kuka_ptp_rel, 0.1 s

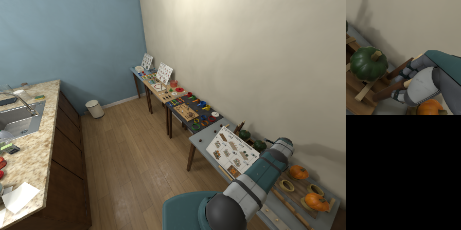R joints 61 87 32 23 -2, 455 -674 185, -2 -1 -100, 51 -86 0, 16, tips 16 30 124, 24 60 125, 7 62 126. Torso joints 936. Base. Camera 23 166 1033, 73 -6 -68, -8 -100 0

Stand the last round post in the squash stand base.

PTP_REL {A1 0.00, A2 0.39, A3 -0.40, A4 0.01, A5 0.00}
GRIP(1.1)
